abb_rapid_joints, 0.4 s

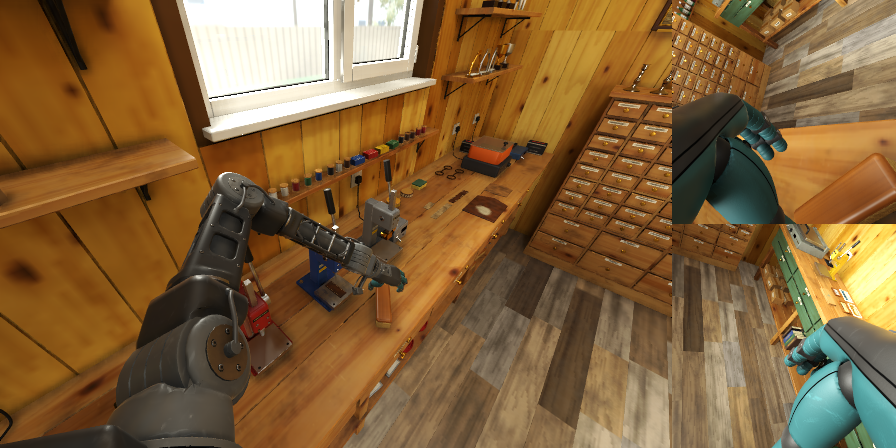R joints 125 14 -90 85 -92 89 -109, 529 38 627, 0 0 -100, 100 0 0, 96, tips 15 -12 123, 21 106 124, 4 106 125, -13 107 122. L joints 30 97 -68 99 44 -16 26, 435 624 165, 7 35 -94, -98 19 0, 78, tips 15 -1 125, 21 -93 126, 4 -93 125, -12 -94 122. Torso joints 564. Base. Head 80 37. Camera 175 86 863, 14 79 -60, 98 -17 0
T_ROB_R: MoveAbsJ [124.9,14.3,-90.4,85.1,-91.9,88.9,-109.2], vmax, fine, tool0;
T_ROB_R: g_MoveTo 96.0;
T_ROB_R: Set_thumb [14.9,-12.0,123.1];
T_ROB_R: Set_index [21.1,105.6,124.2];
T_ROB_R: Set_middle [3.9,106.3,125.3];
T_ROB_R: Set_ring [-12.5,106.7,121.6];
T_ROB_L: MoveAbsJ [30.0,96.7,-68.3,98.5,44.4,-15.7,26.0], vmax, fine, tool0;
T_ROB_L: g_MoveTo 77.6;
T_ROB_L: Set_thumb [15.2,-0.7,124.8];
T_ROB_L: Set_index [21.0,-93.3,125.6];
T_ROB_L: Set_middle [4.1,-93.4,125.3];
T_ROB_L: Set_ring [-12.4,-94.2,121.7];
Set_torso [563.7];
Set_base [0.0,0.0,0.0];
Set_head [80.0,36.9];

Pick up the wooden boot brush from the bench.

T_ROB_L: MoveAbsJ [30.4,93.4,-72.9,93.6,32.4,-11.8,35.6], vmax, fine, tool0;
T_ROB_L: g_MoveTo 77.8;
T_ROB_L: Set_thumb [15.3,-0.7,124.8];
T_ROB_L: Set_middle [4.1,-92.7,125.3];
T_ROB_L: Set_ring [-12.6,-94.9,121.6];
